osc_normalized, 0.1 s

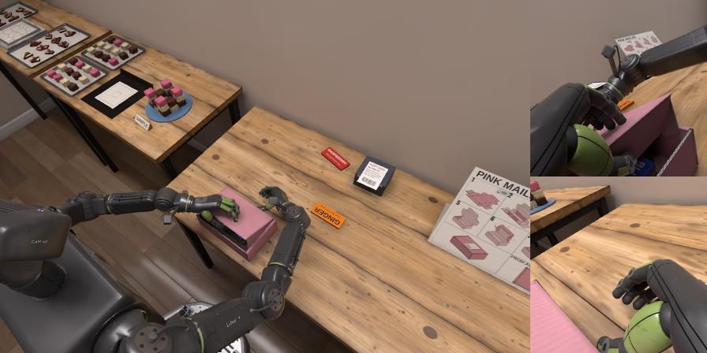R 592 -10 852, -30 71 -63, 90 42 5, 50, tips 15 15 125, 21 79 126, 4 79 125, -13 80 122, -27 82 109. L 431 -6 920, 12 -66 -74, -70 47 -54, 35, tips 16 -25 123, 21 -73 125, 4 -76 125, -12 -85 122, -28 -72 109. Base. Camera 154 -470 1842, 43 42 -80, 62 -78 -8

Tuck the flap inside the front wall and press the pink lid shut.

[0.000, 0.000, 0.000, 0.000, 0.000, 0.000, -0.06, 0.000, 0.000, 0.000, 0.000, 0.000, 0.000, 0.000, 0.000, 0.000, 0.000, 0.000, 0.000, 0.000, 0.000, 0.000, -0.024, -0.003, -0.022, 0.000, 0.028, 0.000, 0.22, 0.002, 0.026, 0.002, 0.003, -0.024, 0.003, 0.000, -0.011, -0.001, 0.000, -0.011, 0.000, 0.000, -0.011, 0.000, 0.000, 0.000, 0.000]
